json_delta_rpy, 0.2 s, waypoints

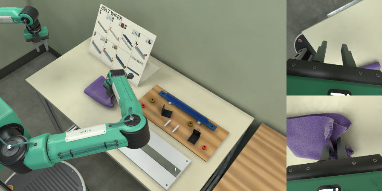R 585 -138 17, 0 28 -96, 1 -96 -28, 13. L 500 297 158, 0 1 -100, 82 -57 0, 36. Base. Camera 59 -847 1131, 45 42 -79, 67 -74 -1

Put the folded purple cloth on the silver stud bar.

{"right": {"position": {"x": 0.6, "y": 3.9, "z": 15.6}, "rotation": {"roll": -1.1, "pitch": 0.1, "yaw": 0.0}, "grip": 0.06}, "left": {"position": {"x": 0.0, "y": -0.1, "z": 0.0}}, "base": {"forward": 0.1, "left": 0.1, "turn_left": 0.0}}
